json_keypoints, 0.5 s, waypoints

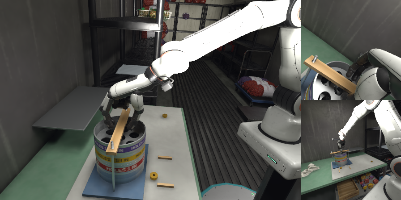R 771 -23 213, 12 -3 -99, 95 -27 12, 46, tips 21 32 177, 33 100 178, 9 100 178, -14 56 92, -31 56 84. Base. Camera 817 531 571, -23 -87 -43, -97 23 6
{"arm": {"points": [756.9, -19.4, 332.3, 739.3, -14.0, 209.2, 802.6, -32.2, 217.2], "thumb": [21.5, 32.5, 176.8], "index": [33.3, 99.8, 177.8], "middle": [8.7, 100.2, 178.2], "ring": [-13.8, 56.1, 92.0], "little": [-30.7, 56.2, 83.6]}, "base": [0.0, 0.0, 0.000]}

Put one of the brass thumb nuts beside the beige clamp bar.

{"arm": {"points": [755.8, -22.4, 360.4, 737.7, -16.0, 237.4, 801.5, -34.4, 245.2], "thumb": [20.8, 31.9, 176.8], "index": [33.4, 100.3, 177.8], "middle": [9.6, 100.2, 178.1], "ring": [-14.5, 56.9, 92.6], "little": [-29.7, 55.3, 84.0]}, "base": [-0.2, -0.1, 0.000]}
